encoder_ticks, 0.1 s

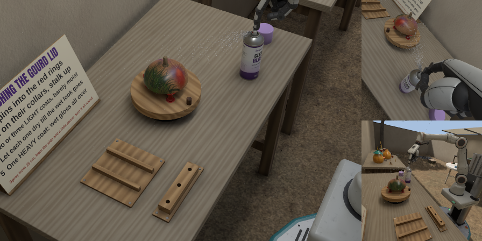R joints 46 12 82 -4 91 -95, 488 -330 1017, -21 -6 -98, 92 32 -22, 0, tips 46 111 134, 41 156 172, 8 57 91, -14 53 84, -31 53 77. Torso joints 368. Base. Camera 167 902 1920, 33 -58 -74, -87 -49 0
2571,2188,2986,2005,3082,961,0,46,111,134,41,156,172,8,57,91,-14,53,84,-31,53,77,368,0,0,2048

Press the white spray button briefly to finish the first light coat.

2555,2195,2979,1968,3087,980,0,46,111,134,41,156,172,8,57,91,-14,53,84,-31,53,77,367,0,0,2048
